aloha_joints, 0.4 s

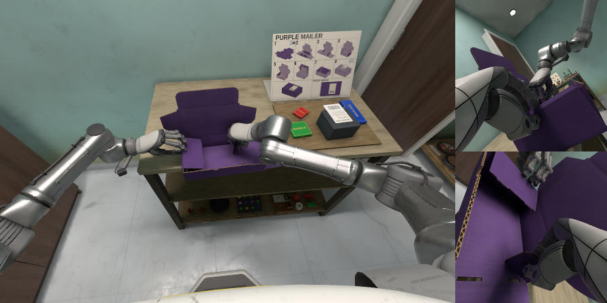R joints 35 42 -58 108 30 -43 4, 631 -88 861, 35 0 -94, 42 89 15, 0, tips 18 45 132, 18 57 135, 7 49 68, -11 47 60. L joints 27 43 -30 85 136 -56 -87, 592 127 895, 10 -75 -65, -11 64 -76, 13, tips 18 -43 132, 27 -70 135, 7 -75 134, -11 -77 131. Torso joints 784. Base. Head -5 52. Camera 128 -5 1475, 61 -6 -79, -9 -100 0
[0.472, 0.746, -0.532, 1.492, 2.366, -0.970, -1.512, 0.12, 0.018, -0.043, 0.132, 0.027, -0.070, 0.135, 0.007, -0.075, 0.134, -0.011, -0.077, 0.131, 0.614, 0.730, -1.017, 1.890, 0.525, -0.754, 0.068, 0.00, 0.018, 0.045, 0.132, 0.018, 0.057, 0.135, 0.007, 0.049, 0.068, -0.011, 0.047, 0.060, 0.784, 0.000, 0.000, 0.000, -0.092, 0.915]

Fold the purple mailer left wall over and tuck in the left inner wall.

[0.525, 0.929, -0.759, 1.784, 2.141, -0.548, -1.181, 0.01, 0.019, -0.047, 0.130, 0.026, -0.063, 0.135, 0.007, -0.075, 0.134, -0.011, -0.076, 0.131, 0.611, 0.725, -1.023, 1.874, 0.527, -0.749, 0.063, 0.00, 0.027, 0.074, 0.116, 0.024, 0.029, 0.120, 0.007, 0.048, 0.068, -0.011, 0.047, 0.060, 0.785, 0.000, 0.000, 0.000, -0.091, 0.915]
